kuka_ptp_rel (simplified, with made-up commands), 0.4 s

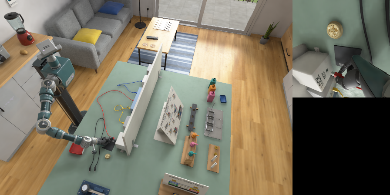R joints 68 67 -95 75 -36 34 -81, 625 -329 896, 67 74 -7, -1 -9 -100, 2, tips 18 34 124, 16 56 126, 7 45 63, -10 43 56, -22 42 51. Torso joints 717. Base. Camera 1089 -829 2289, -17 57 -80, 96 28 -1

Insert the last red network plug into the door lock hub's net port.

PTP_REL {A1 1.81, A2 -5.26, A3 0.15, A4 -9.77, A5 -2.33, A6 9.93, A7 -3.89}
GRIP(0.0)
